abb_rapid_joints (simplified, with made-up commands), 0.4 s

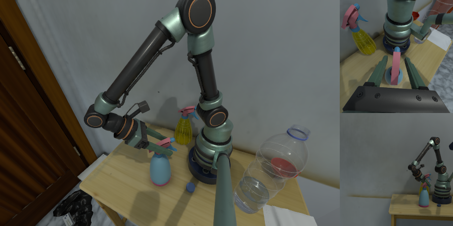R joints -38 15 121 92 0, 146 116 183, -58 -46 -68, -62 78 0, 50. Camera 16 380 524, 33 -75 -57, -91 -41 0
MoveAbsJ [-38.4,14.6,120.8,91.9,0.1], v10, fine, tool0;
g_MoveTo 49.6;

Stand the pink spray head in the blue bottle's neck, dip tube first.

MoveAbsJ [-38.4,13.5,120.0,93.7,0.1], v20, fine, tool0;
